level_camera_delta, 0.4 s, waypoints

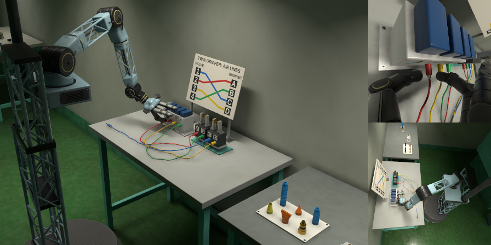R -104 1048 2369, 75 63 -18, 38 -65 -65, 28, tips 0 -27 158, 30 121 160, 0 24 160, -30 123 159. Base. Camera 1116, 0 41 91, 100 0 0

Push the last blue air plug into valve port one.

R451489504504482505505t500498500i500504497m500503500r500501499 B501500500
